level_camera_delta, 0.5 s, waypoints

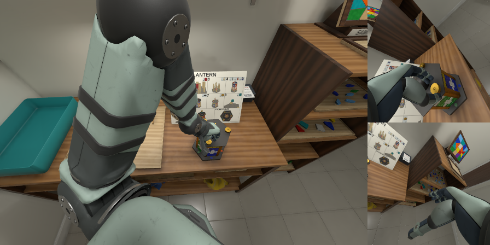R 402 263 82, 0 100 1, 55 -1 84, 81, tips 13 -10 103, 18 89 104, 3 90 105, -11 90 102. L 107 505 288, 0 100 0, -85 0 -53, 34, tips 13 -16 104, 20 -63 106, 5 -63 105, -8 -34 55. Base. Head 33 53. Camera 684, 0 80 61, 100 0 0

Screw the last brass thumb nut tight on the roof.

R500500500500500500500 L503499505500401500500t500501500i500501500m500500500r500500500 B500500500
